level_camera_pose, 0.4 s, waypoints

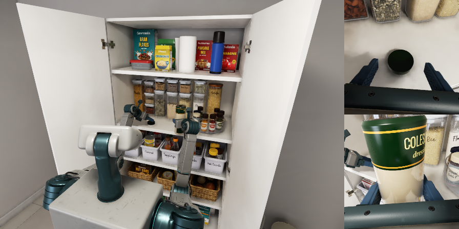R 55 429 1058, -28 18 94, 96 1 28, 63. L -178 521 1292, 48 59 65, 80 0 -60, 86. Camera 1903, 1 35 94, 100 -2 0
R514607515472518594596501528063 L456630573548559565580500440086

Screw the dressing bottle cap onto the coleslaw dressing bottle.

R514606514472518594596501528053
